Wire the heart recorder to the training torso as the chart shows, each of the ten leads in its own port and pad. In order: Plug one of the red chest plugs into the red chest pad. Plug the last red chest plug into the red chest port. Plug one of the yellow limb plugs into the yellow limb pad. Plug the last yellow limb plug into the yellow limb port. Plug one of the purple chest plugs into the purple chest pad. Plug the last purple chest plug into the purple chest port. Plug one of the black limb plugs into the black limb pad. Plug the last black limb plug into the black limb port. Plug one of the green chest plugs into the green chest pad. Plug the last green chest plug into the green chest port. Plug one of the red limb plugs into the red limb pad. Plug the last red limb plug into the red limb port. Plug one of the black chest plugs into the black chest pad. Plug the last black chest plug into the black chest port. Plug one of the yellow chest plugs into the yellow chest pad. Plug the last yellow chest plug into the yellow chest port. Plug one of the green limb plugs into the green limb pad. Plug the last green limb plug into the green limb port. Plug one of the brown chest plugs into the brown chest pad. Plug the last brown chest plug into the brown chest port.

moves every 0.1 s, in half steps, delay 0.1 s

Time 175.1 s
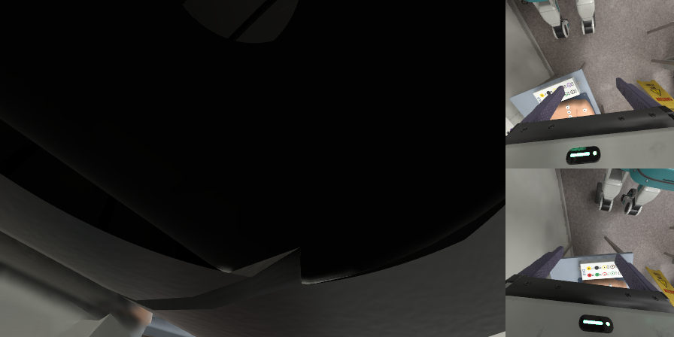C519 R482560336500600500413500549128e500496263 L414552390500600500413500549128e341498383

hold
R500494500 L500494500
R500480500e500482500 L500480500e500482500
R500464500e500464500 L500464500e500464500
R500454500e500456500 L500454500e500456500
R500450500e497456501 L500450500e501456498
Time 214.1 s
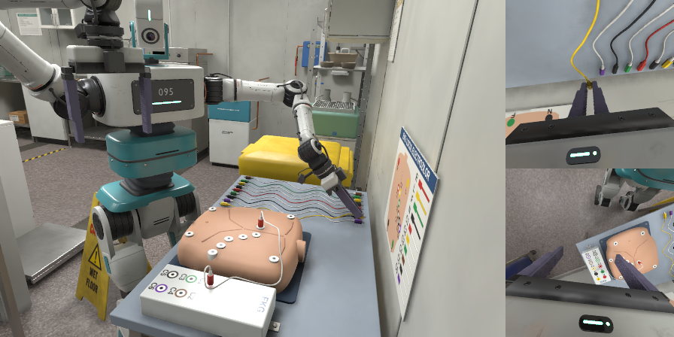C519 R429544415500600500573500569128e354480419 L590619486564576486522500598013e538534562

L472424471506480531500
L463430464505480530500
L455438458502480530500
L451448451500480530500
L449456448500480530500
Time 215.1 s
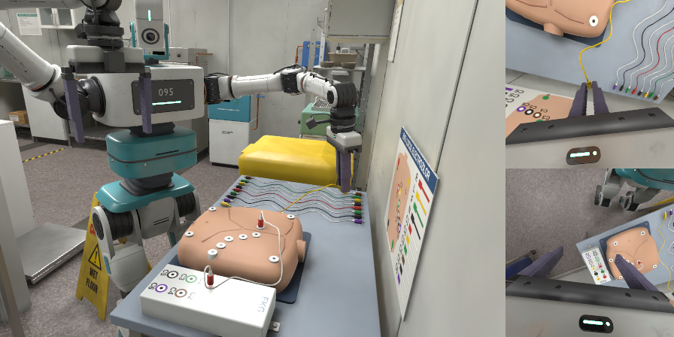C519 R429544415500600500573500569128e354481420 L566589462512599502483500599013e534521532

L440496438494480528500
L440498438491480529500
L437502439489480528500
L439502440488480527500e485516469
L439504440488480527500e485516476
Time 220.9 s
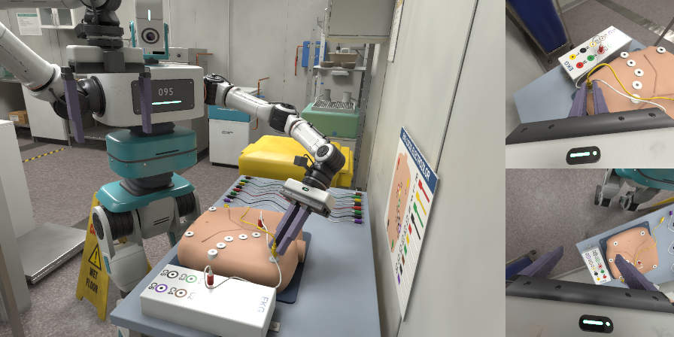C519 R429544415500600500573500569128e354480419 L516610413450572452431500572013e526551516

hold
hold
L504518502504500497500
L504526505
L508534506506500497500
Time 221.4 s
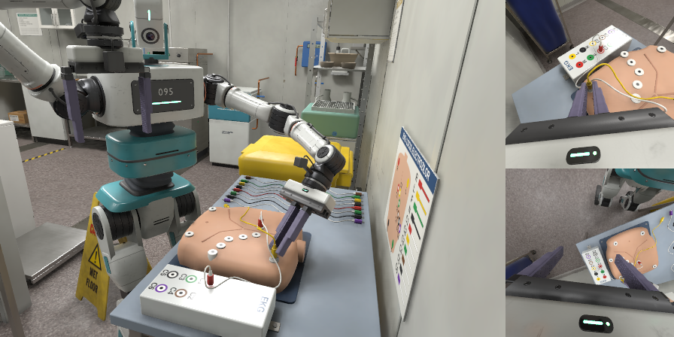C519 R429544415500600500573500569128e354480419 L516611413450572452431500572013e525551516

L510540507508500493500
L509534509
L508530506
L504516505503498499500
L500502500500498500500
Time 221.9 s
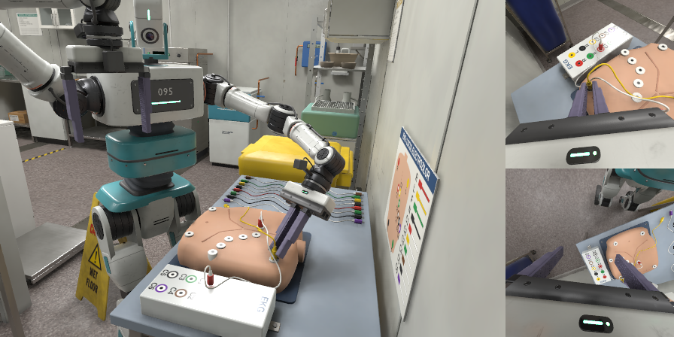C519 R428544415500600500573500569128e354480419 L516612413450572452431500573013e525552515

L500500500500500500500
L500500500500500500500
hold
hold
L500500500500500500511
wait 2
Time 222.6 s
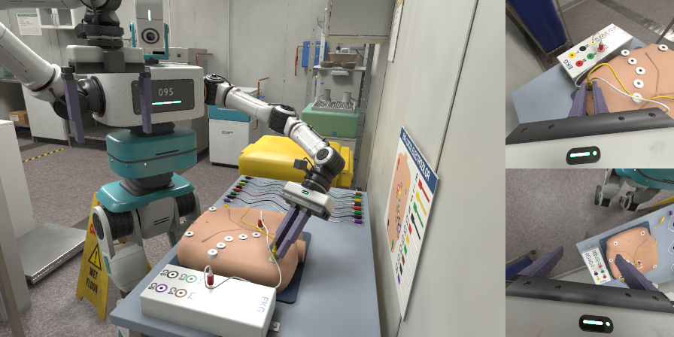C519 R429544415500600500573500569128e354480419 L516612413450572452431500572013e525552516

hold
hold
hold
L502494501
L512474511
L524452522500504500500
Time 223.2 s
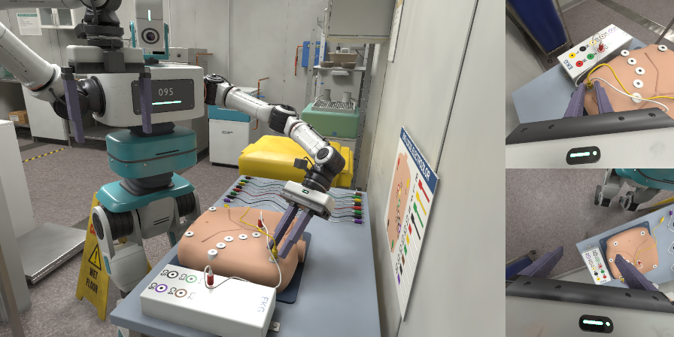C519 R429544415500600500573500569128e354480419 L517611414450572452431500572024e526552516

L529434531503516499500e506458497
L523428537503528499500e496452478
L503446554501536498500
L481470569501538498500
L474484579502538496500
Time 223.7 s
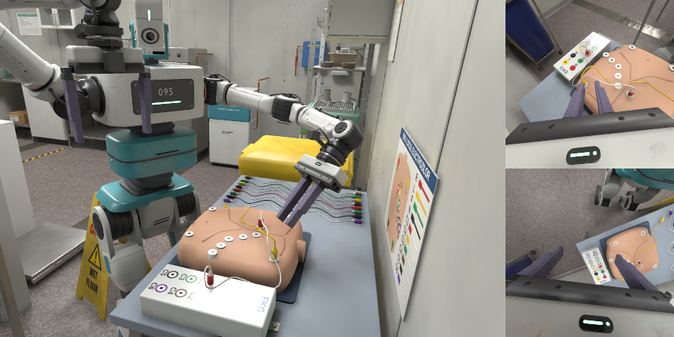C519 R429544415500600500573500569128e354480419 L521595425442573464448500586024e528543516

L467490582502538496500
L464494580503538499500
L464496580503538499500e514494533
L464498580501538498500e515490531
L462498579501538498500
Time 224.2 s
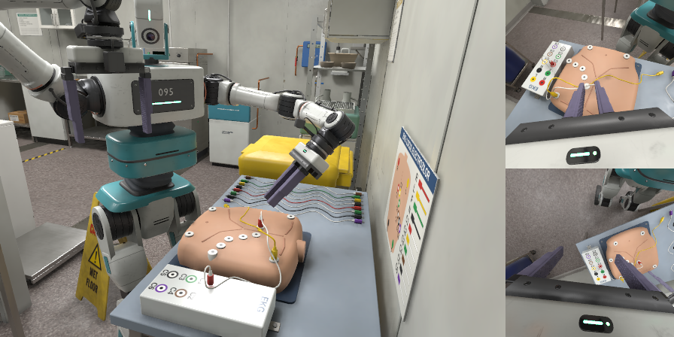C519 R429544415500600500573500569128e354481419 L512593447435575488482500598024e533541527

L463500578501538498500
L463500578501538498500
L462500579501538498500
L464502580501538498500
L465506579501538498500
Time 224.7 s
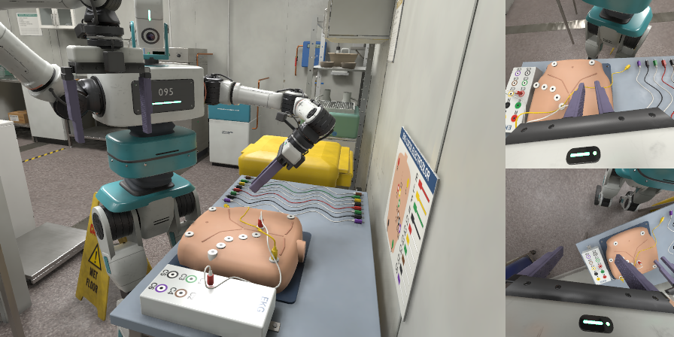C519 R429544415500600500573500569128e354480419 L501593469437577511518501598024e536541536

L463510578501536498500e506498523
L464516576499536497500
L464520576499538497500
L465528574501538498500
L468536569501538498500
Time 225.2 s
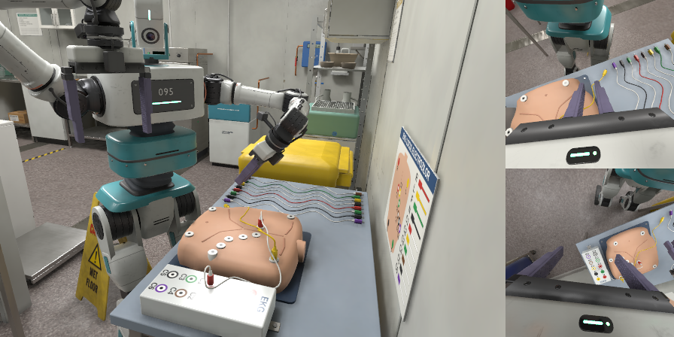C519 R429544415500600500573500569128e354480419 L492596489446579529548500588024e537541544

L470548564498538499500
L474558557498536499500
L479568543498536499500
L486574531498536499500e492526477
L491568518498526499500
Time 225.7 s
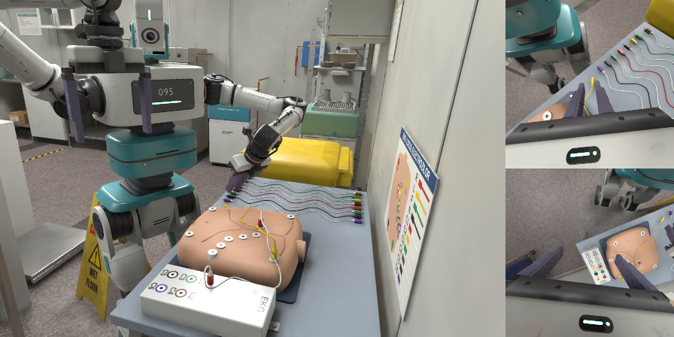C519 R429544415500600500573500569128e354480419 L484613506462580546578500562024e537548545

L496554507498516499500
L499530502498508499500
L500510500
hold
hold
L491516516500502500505
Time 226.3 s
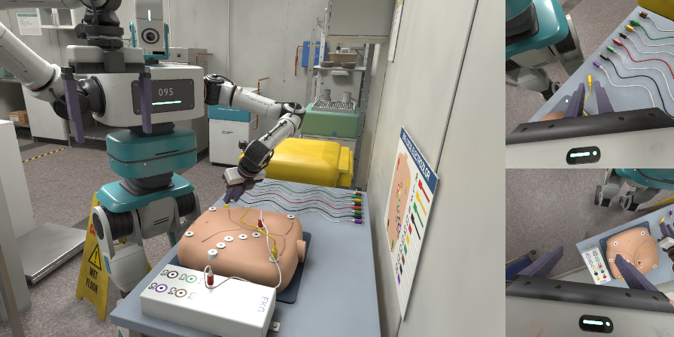C519 R429544415500600500573500569128e354480419 L483622508468581550585500553024e535553541

L481532531500504500500
L481536531500504500500
L488532518
L493526510500502500500
L497520505
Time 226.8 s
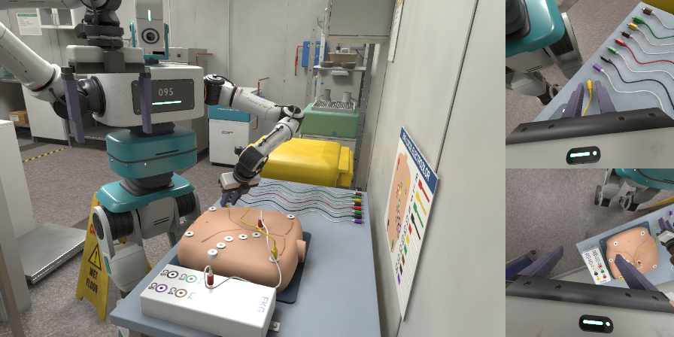C519 R429544415500600500573500569128e354480419 L479630513470581550586500551029e534556543

L499512502
hold
hold
L501502498500500500470
hold
hold
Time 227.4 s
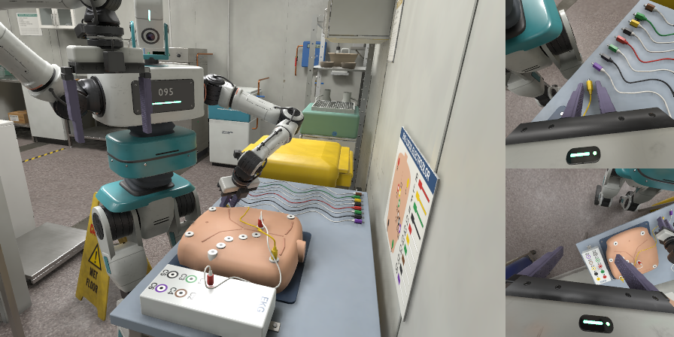C519 R429544415500600500573500569128e354480419 L479632514470581551586500551029e534558543

hold
hold
L500502500
hold
hold
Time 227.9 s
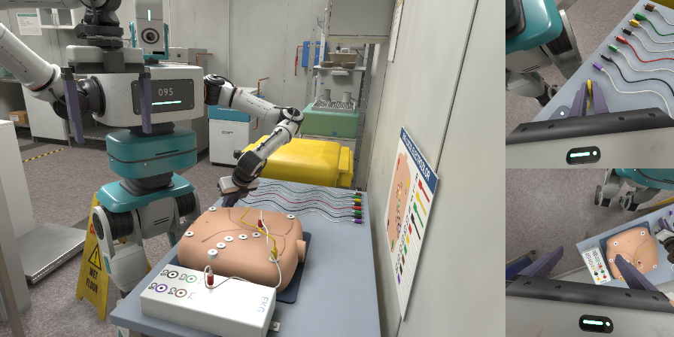C519 R429544415500600500573500569128e354481419 L479632514470581551586500550013e534558543

L500486500498500499500
L501460498496500498500
L501432489489502494500
L504412480482504491500
L505406466479504489500e512442495
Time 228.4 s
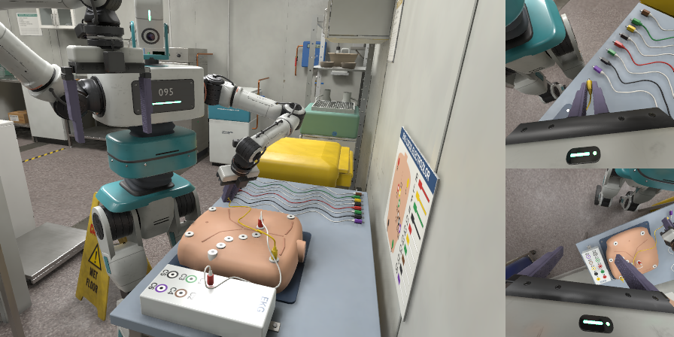C519 R429544415500600500573500569128e354481419 L479621512474585546587500550013e535553544

L507410454478504486500e508440481
L508418438475506487500
L511428424475506487500
L513440412474506486500
L514450403473506488500
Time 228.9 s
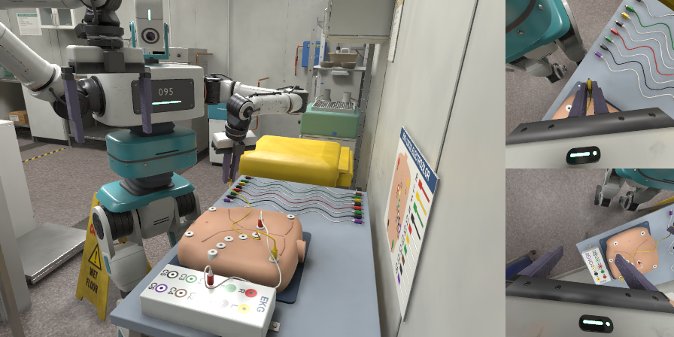C519 R429544415500600500573500569128e354480419 L482599496487596525589500545013e537539539

L515460397471506487500
L517468393471504487500
L516476390470506488500
L517484389470506488500e485480465
L517490389469506486500e483484464
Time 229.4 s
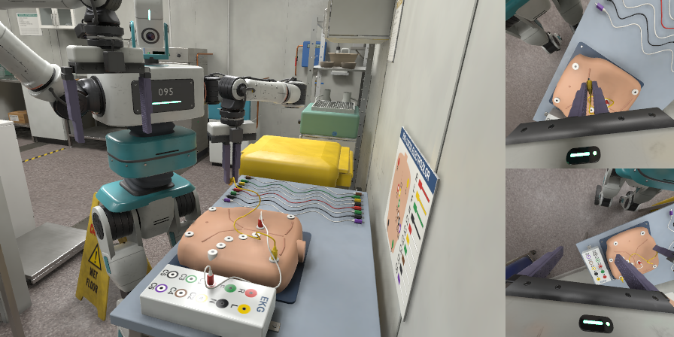C519 R429544415500600500573500569128e354480419 L486589467500600499592500540013e533532526

L518494387469506486500
L518498387468506487500
L518502387467506489500
L518506387467506489500
L517508389469506490500
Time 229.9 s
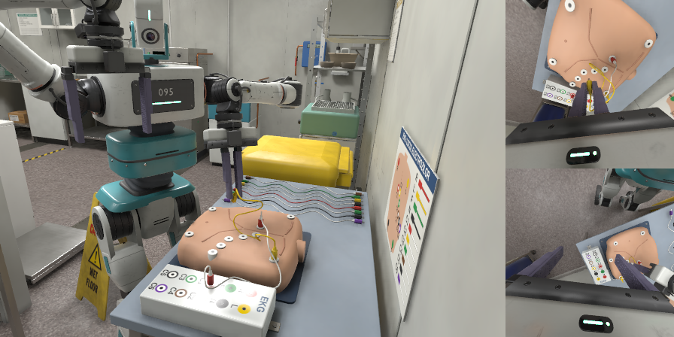C519 R429544415500600500573500569128e354480420 L491588435511595471594500535013e528530516

L517510389469506490500e483514473
L517514389467506489500
L517520391467506489500
L517526393469506490500
L516534395469506490500
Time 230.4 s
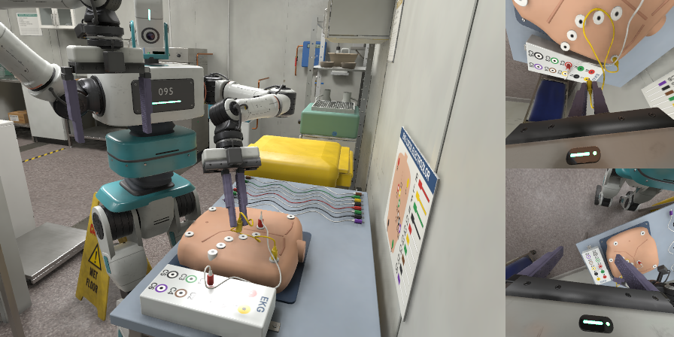C519 R429544415500600500573500569128e354480419 L496591405517582445595500530013e522536508

L515542401468506492500e473544474
L512552414470506493500
L511562429472506492500
L508566452478504495500
L503562477486502497500
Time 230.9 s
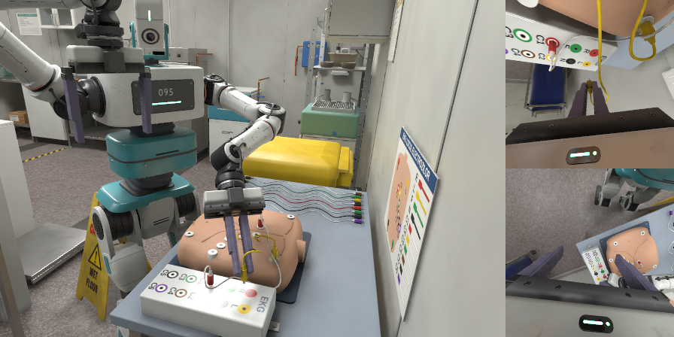C519 R429544415500600500573500569128e354481420 L499604381519563425597500525013e514549501

L502544492492502498500
L500522500
hold
hold
hold
L503510499
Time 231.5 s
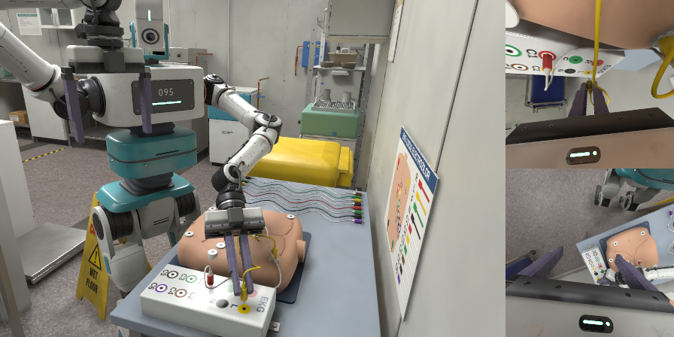C519 R429544415500600500573500569128e354481420 L499612379519559422597500524013e512557501

L503520499
L500518500
L500512500
L500512500
L502516501502500501500
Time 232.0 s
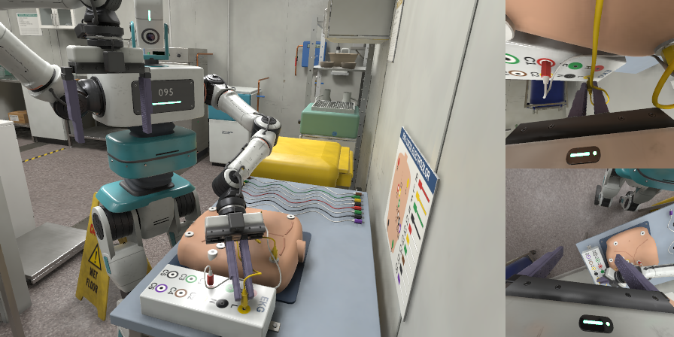C519 R429544415500600500573500569128e354481420 L500615379519559422597500524013e511559501

L503522504e496502495
L503530504506498501500
L504540505
L506546506510498503500
hold
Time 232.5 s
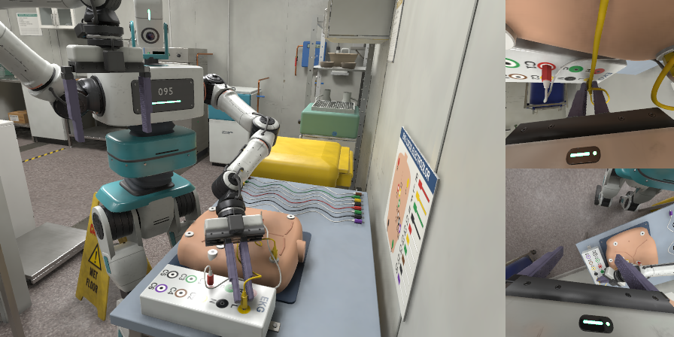C519 R428544415500600500573500569128e354480419 L499617379520559421597500524014e510559501

L506534506
L503518504504498500500
L502504501500500500500
L500500500498500499500
hold
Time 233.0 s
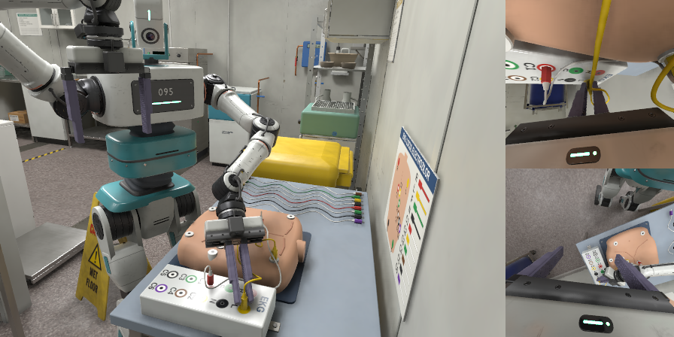C519 R429544415500600500573500569128e354481419 L500618379519559422597500524013e510559501

L500500500500500500500
hold
hold
L500500500500500500510
L500500500500500500506
hold
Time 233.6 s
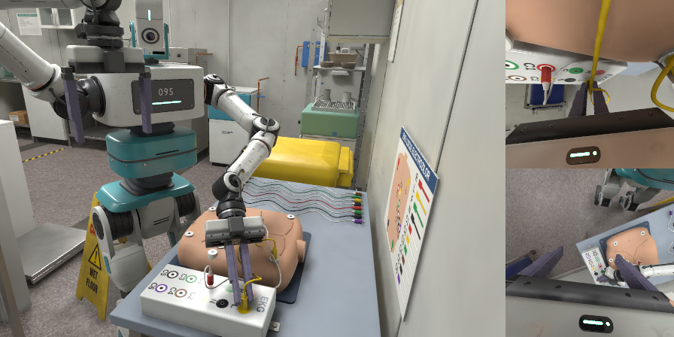C519 R429544415500600500573500569128e354480419 L500618379519559422597500524013e510559501

hold
L501496498
L502474492
L503454486
L501466489
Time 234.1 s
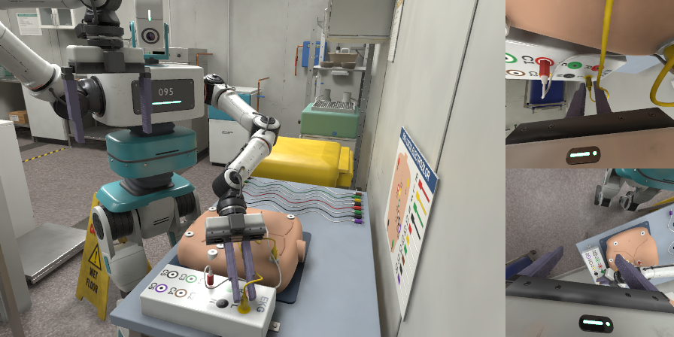C519 R429544415500600500573500569128e354480419 L500614378520559422597500524019e510558500

hold
hold
L500502500500500500489
L500502500
hold
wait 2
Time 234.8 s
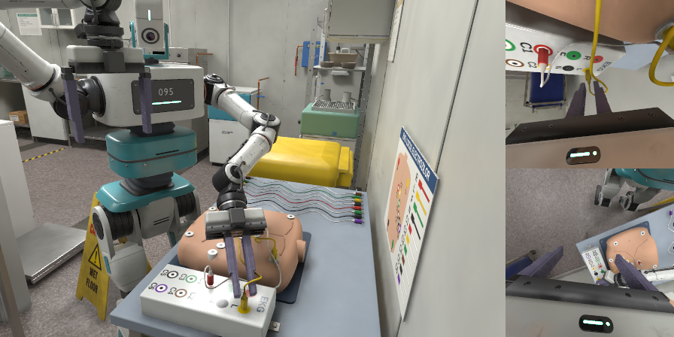C519 R429544415500600500573500569128e354480419 L500611377519559422597500524019e510556500

hold
hold
L502506501
L504514502e499498497
L506526506504498500500e496500495
L507540508509498500500
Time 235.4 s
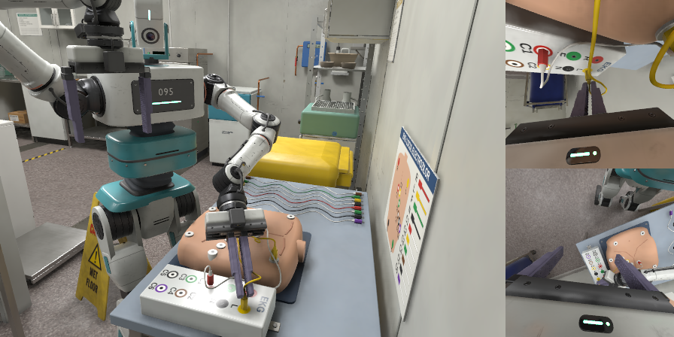C519 R429544415500600500573500569128e354480419 L500612377519559421597500524008e510556499

L509552512512496502500
L512562516514496503500
L511564517
L511560517
L507536513507498499500
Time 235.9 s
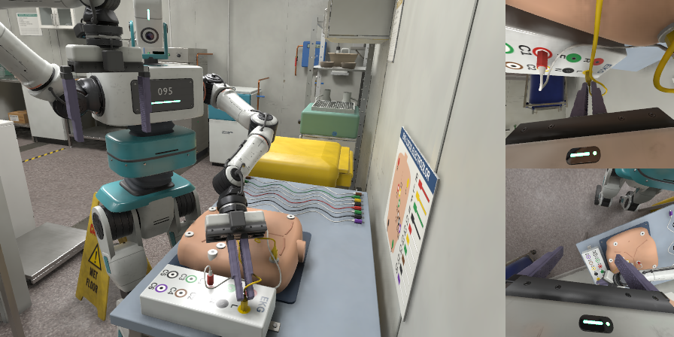C519 R428544415500600500573500569128e354480419 L500613376519560422597500524009e509556499

L503514506503500499500
L502508505
L502508505504498500500
hold
hold
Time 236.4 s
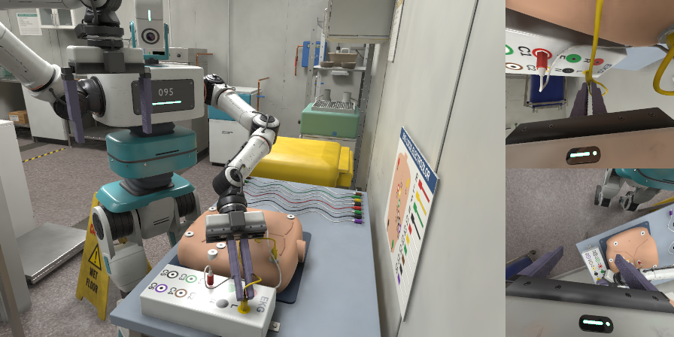C519 R429544415500600500573500569128e354481419 L500613376520558421597500524009e510557499

L502508505504500502516
hold
hold
hold
hold
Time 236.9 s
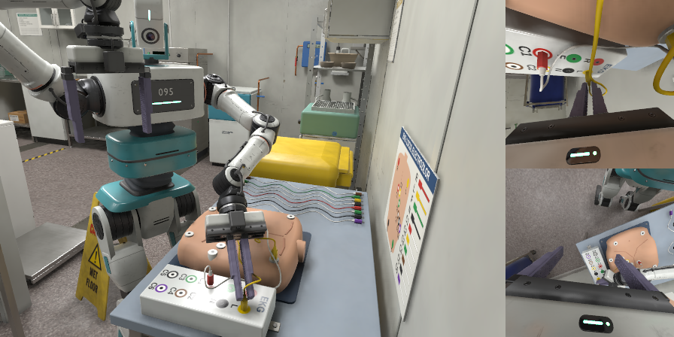C519 R429544415500600500573500569128e354480419 L500613377519559422597500524021e510557500

hold
L501498503
L497478519
L492454536504498500500e532470517
L490434544514492503500e528446508
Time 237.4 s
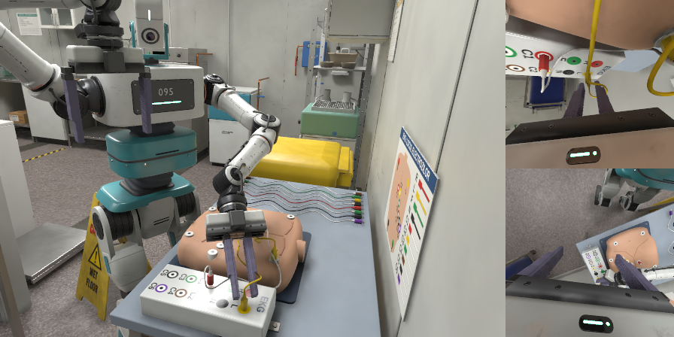C519 R429544415500600500573500569128e354480419 L500612379519560422597500524025e511556501

L489426551523486508500e519434499
L490440565529484509500e514438499
L493462580531482510500e512452502
L495478590532482513500e515466510
L495486595531482514500e516470513
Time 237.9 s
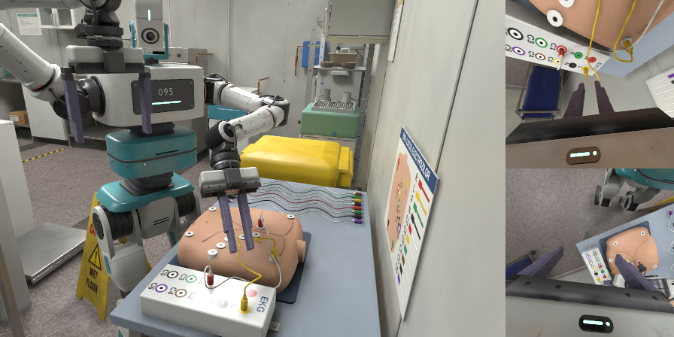C519 R429544415500600500573500569128e354480419 L497596395524575438593500536025e517542503

L495492595531480514500
L496494596533480515500
L496498596532482517500
L496498596529482518500
L496498596529482518500
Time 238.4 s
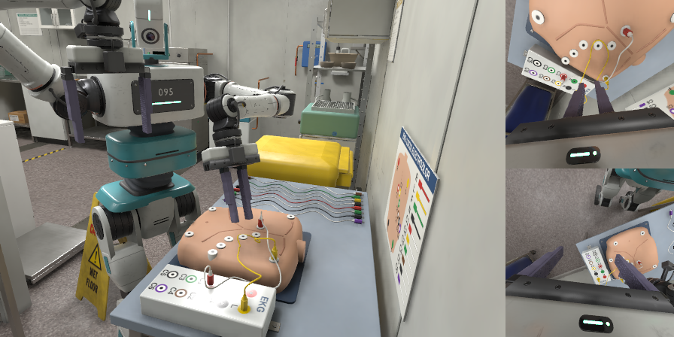C519 R429544415500600500573500569128e354480419 L496593421520592466586500552025e522536508

L496498596530482521500
L495500595529480522500e521496532
L496500596527480521500
L496500596527482521500
L495502595526482523500
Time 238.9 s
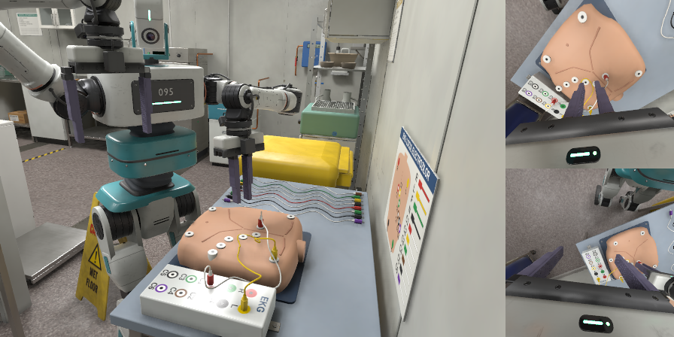C519 R429544415500600500573500569128e354480419 L495592447506600492575501566025e528536517

L495502595525482525500
L496504596525482525500
L496506596523482526500
L496508596523482526500
L495510595522482527500
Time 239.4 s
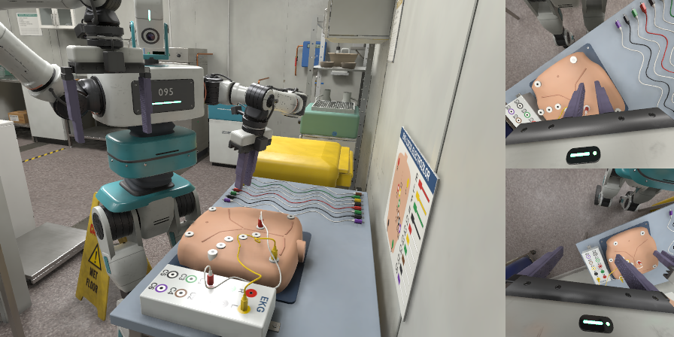C519 R429544415500600500573500569128e354481419 L494593474483598513563501578025e535541533

L496512593520482527500
L497516594519482528500
L496520591519482528500
L496528588517482527500e496512591
L497534587516482529500
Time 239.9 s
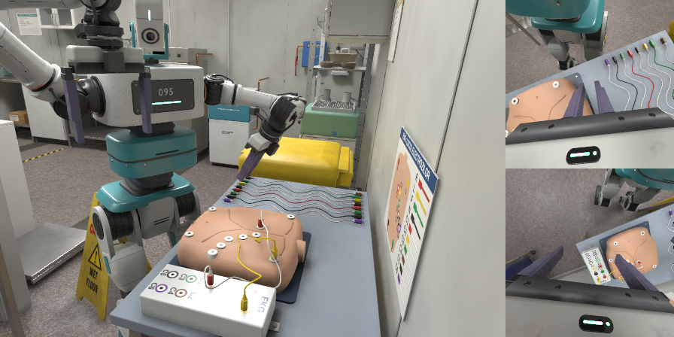C519 R429544415500600500573500569128e354481419 L493597500455586524548500588025e538547556

L497544582513482530500
L497554573513482530500
L497564560512484529500
L500570543509486525500
L499564527508490518500
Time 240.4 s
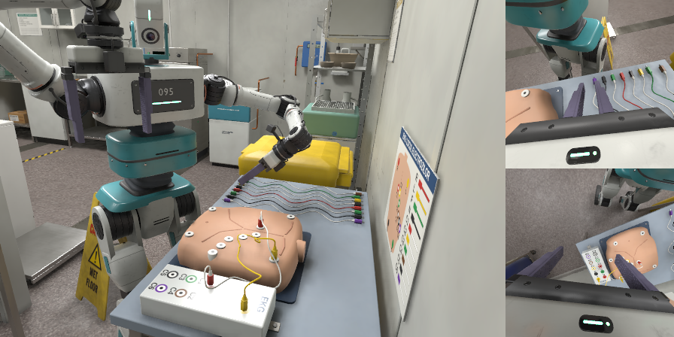C519 R429544415500600500573500569128e354480419 L492611521429566524532501595025e533551578

L501552512505494512500
L500530504
hold
hold
hold
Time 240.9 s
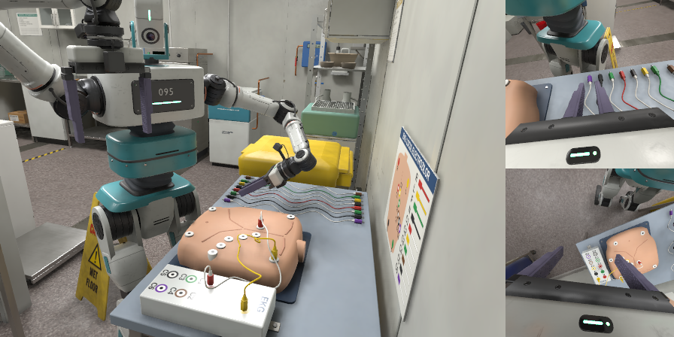C519 R429544415500600500573500569128e354480419 L492622525421557522527500596025e532556578

hold
hold
L471506507500500500505
L442512514
L438516519
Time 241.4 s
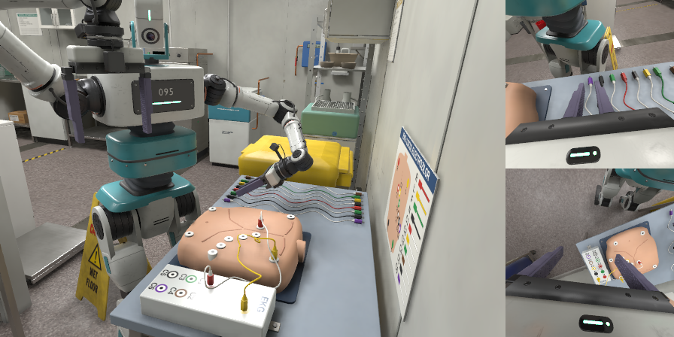C519 R429544415500600500573500569128e354480419 L487623525421557522527500596025e532556579

L447522515
L468528508
L489532503
L500528500
L500522500
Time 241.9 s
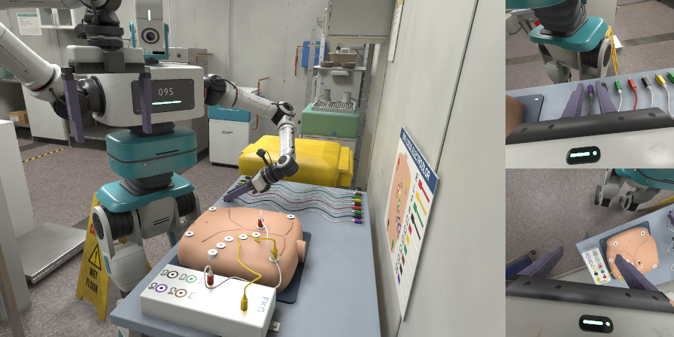C519 R429544415500600500573500569128e354480419 L478630528421557522527500596030e530558581

L500512500
L500504500
hold
hold
L500502500500500500470
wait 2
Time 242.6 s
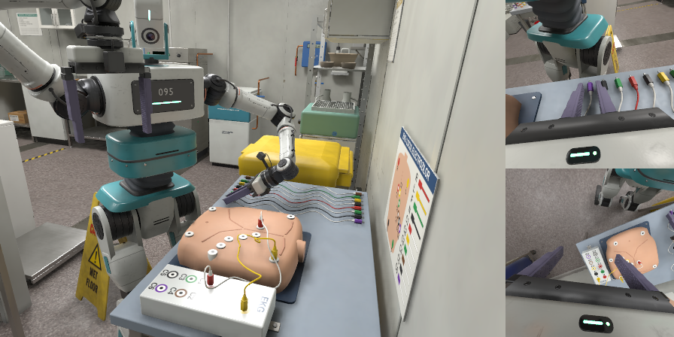C519 R429544415500600500573500569128e354480419 L478632528421557522527500596030e530560580

hold
hold
hold
L500486500499500497500e505484503
L501458498499502493500
L500428491496504486500
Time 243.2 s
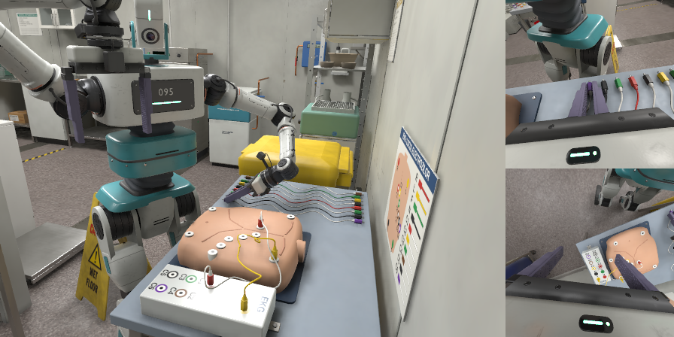C519 R429544415500600500573500569128e354481419 L478631528421557522527500596013e530558580

L501412482492508477500
L500406470490512472500
L499408459489512469500
L500416441489512469500
L499424427487512468500
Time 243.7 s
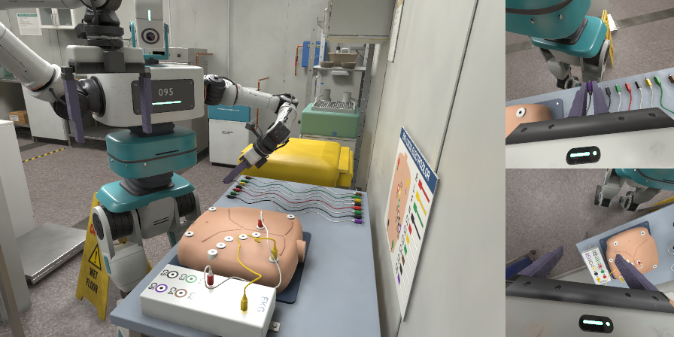C519 R429544415500600500573500569128e354480420 L478610523436573523534500594013e533549580

L498436415487512470500
L498450406485512469500
L499462400485512469500e506468378
L499470397483512468500
L499480395480512469500
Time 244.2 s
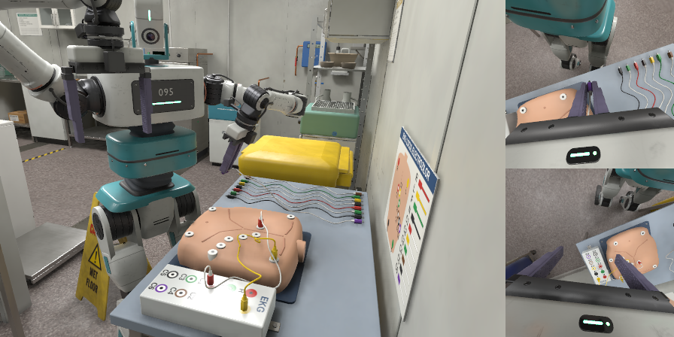C519 R429544415500600500573500569128e354480420 L478591498467593517546499589013e538543549

L500488394480512469500
L500494394479512471500
L500500394479512471500
L500504391478512470500
L500506391477512472500
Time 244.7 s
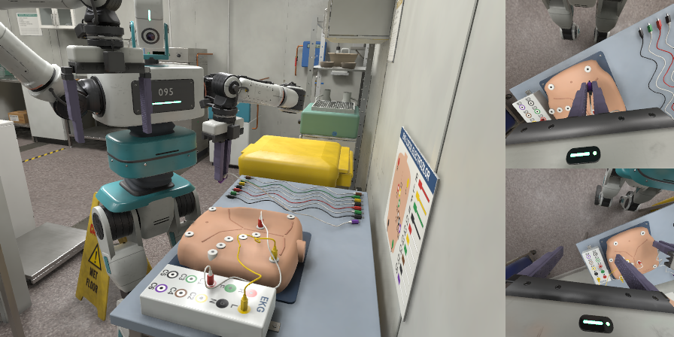C519 R429544415500600500573500569128e354480420 L478588469497600503556499583013e530535520

L500510394477512472500
L502514394475512471500
L500518394474512472500e455488449
L500524394476514473500
L503538402475514475500
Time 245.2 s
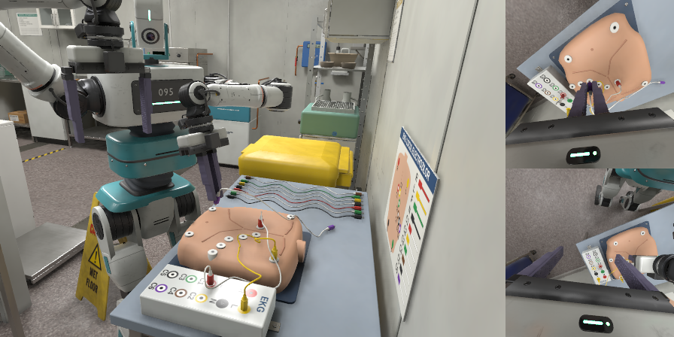C519 R429544415500600500573500569128e354481420 L478591439524595481564499577013e517530502

L501552414474512477500
L500558436479510480500
L501558464485508485500
L501544485492506494500
L502522496
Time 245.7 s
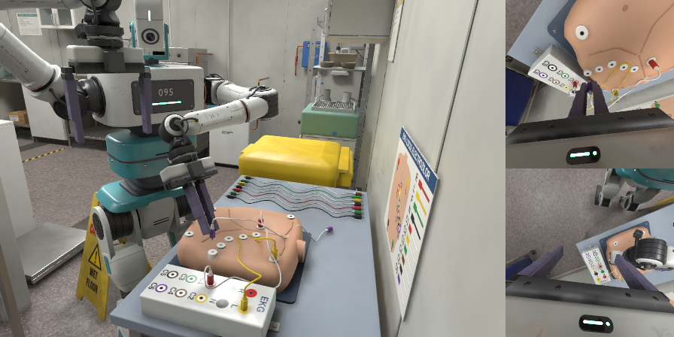C519 R429544415500600500573500569128e354481420 L478604419540583460571499570013e508536493

L502506501499500502500
hold
L500500500500500500500
L500506500
L502514501
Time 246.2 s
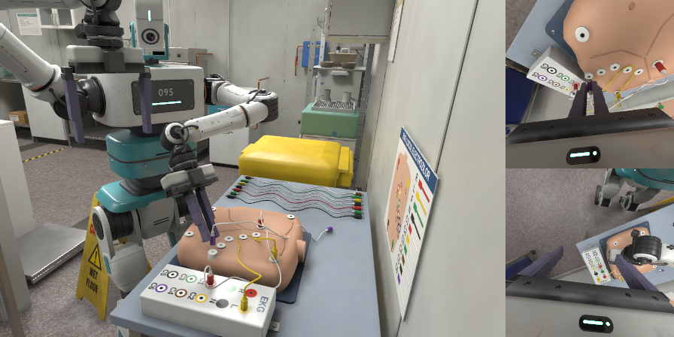C519 R429544415500600500573500569128e354481420 L478606418540582459572500569013e508538494

L501518503e498502499
L502516501
L500512500
L499514502502500501500
L498516504
